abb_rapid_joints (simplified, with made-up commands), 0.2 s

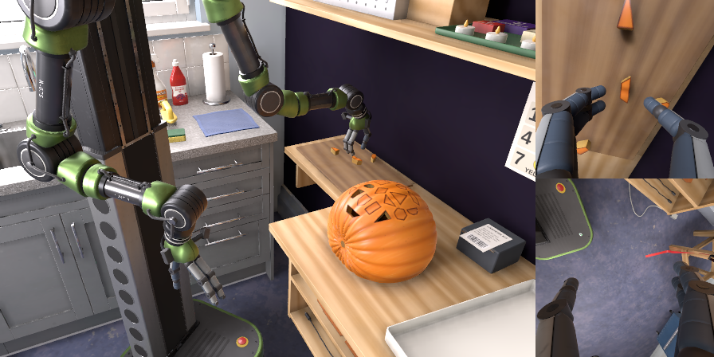R joints -7 -31 117 5 -107 16, 258 -203 67, 30 -6 -95, 94 -14 31, 126, tips 0 -75 146, 12 74 147, -12 74 147. L joints 55 15 72 -8 -47 -168, 380 673 74, 0 0 -100, 43 90 0, 52, tips 0 35 145, 12 -34 147, -12 -34 147. Torso joints 815. Base. Camera 729 -716 778, -40 76 -52, 88 47 -1
T_ROB_R: MoveAbsJ [-6.8,-31.2,116.5,5.2,-106.6,16.3], v10, fine, tool0;
T_ROB_R: g_MoveTo 126.1;
T_ROB_R: Set_thumb [0.0,-74.9,145.6];
T_ROB_R: Set_index [11.5,73.7,146.7];
T_ROB_R: Set_middle [-11.5,73.7,146.7];
T_ROB_L: MoveAbsJ [55.2,14.8,72.1,-8.0,-47.5,-167.5], v10, fine, tool0;
T_ROB_L: g_MoveTo 52.2;
T_ROB_L: Set_thumb [0.0,35.3,145.5];
T_ROB_L: Set_index [11.5,-33.8,146.8];
T_ROB_L: Set_middle [-11.5,-34.2,146.9];
Set_torso [814.9];
Set_base [0.0,0.0,0.0];

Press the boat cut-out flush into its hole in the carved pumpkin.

T_ROB_R: Set_index [11.5,73.6,146.8];
T_ROB_R: Set_middle [-11.5,73.6,146.8];
T_ROB_L: MoveAbsJ [55.2,14.7,71.6,-8.2,-46.7,-167.1], v20, fine, tool0;
T_ROB_L: Set_thumb [0.0,35.2,145.5];
T_ROB_L: Set_index [11.5,-34.4,146.8];
T_ROB_L: Set_middle [-11.5,-34.3,146.8];
Set_base [0.1,-0.1,0.0];
